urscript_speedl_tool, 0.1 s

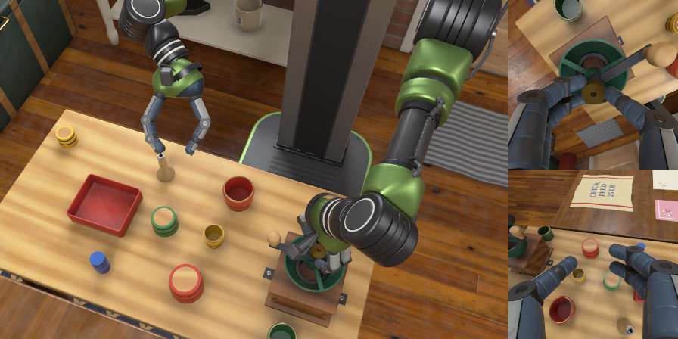R -123 721 475, -5 57 -82, -100 0 6, 38, tips 0 -28 145, 12 27 147, -12 27 147. L 134 784 302, 0 100 0, -57 0 82, 19, tips 0 21 145, 12 -16 147, -12 -15 146. Base. Camera 990, 2 86 51, 100 -3 0

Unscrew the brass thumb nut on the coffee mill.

speedl(in_tool([0.000, 0.000, 0.000, 0.00, 0.00, 0.00]), a=5) # right
rq_move(178) # right
set_thumb([0.000, 0.000, 0.000]) # right
set_index([0.000, 0.000, 0.000]) # right
set_middle([0.000, 0.000, 0.000]) # right
speedl(in_tool([0.001, -0.001, -0.005, 0.00, -0.02, -2.00]), a=5) # left
rq_move(247) # left
set_thumb([0.000, 0.000, 0.000]) # left
set_index([0.000, 0.000, 0.000]) # left
set_middle([0.000, 0.000, 0.000]) # left
set_base([0.000, 0.000, 0.00])
